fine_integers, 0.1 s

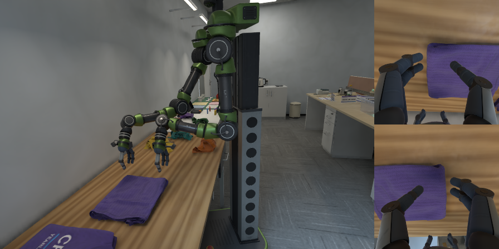R 598 102 902, 0 0 -100, -32 -95 0, 53, tips 0 -35 145, 12 34 147, -12 35 147. L 400 176 902, 0 0 -100, 38 93 0, 53, tips 0 36 145, 12 -35 147, -12 -34 147. Base. Camera 339 1207 1411, -8 -96 -27, -99 10 -6
59813,10247,90227,-30987,5066,-2,5273,0,-3529,14544,1151,3449,14669,-1152,3459,14651,39990,17631,90226,-6024,-30788,-37,5317,0,3584,14536,1151,-3464,14656,-1152,-3421,14665,0,0,0

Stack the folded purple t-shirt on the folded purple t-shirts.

59848,10296,90212,-30997,5067,1,5269,0,-3580,14544,1152,3471,14660,-1152,3459,14652,40021,17680,90202,-6024,-30788,-19,5298,0,3618,14530,1152,-3535,14634,-1152,-3392,14662,-755,-1965,5
